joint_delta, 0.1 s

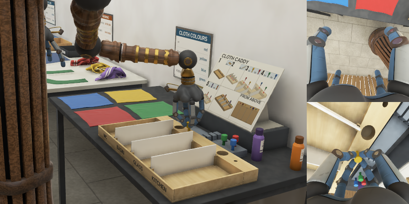R joints -50 61 103 103 -57 -81 -12, 629 -315 918, 6 -6 -100, 69 -72 9, 20, tips 0 -19 178, 20 0 178, 0 20 178, -20 0 178. L joints 89 69 -92 131 73 -102 156, 465 426 1109, 0 0 -100, 42 -91 0, 195, tips 0 110 179, 110 0 179, 0 -110 179, -110 0 179. Torso joints 503. Base. Camera -902 -1104 1521, 81 52 -29, 55 -84 3

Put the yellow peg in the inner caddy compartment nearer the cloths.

R501496503496504503501485t500513493i479500488m501479488r520500488 B500500500
